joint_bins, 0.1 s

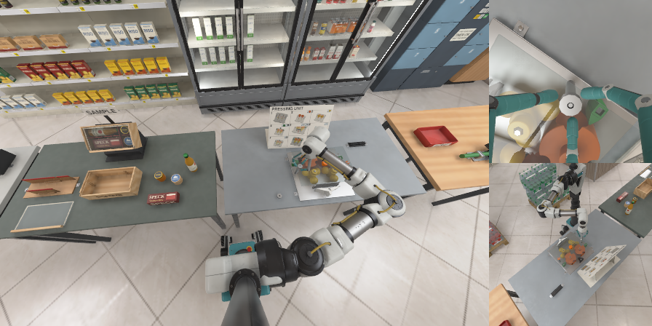R joints 84 75 -79 115 90 -94 36, 496 -418 114, 0 0 -100, 100 7 0, 37, tips 0 -25 198, 22 9 199, -20 15 199. Torso joints 365. Base. Camera 67 -18 1013, 48 -6 -87, -12 -99 -1

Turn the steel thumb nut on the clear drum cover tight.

131 128 131 128 131 123 128 74 128 128 128 127 127 128 127 127 128 128 128 128 128
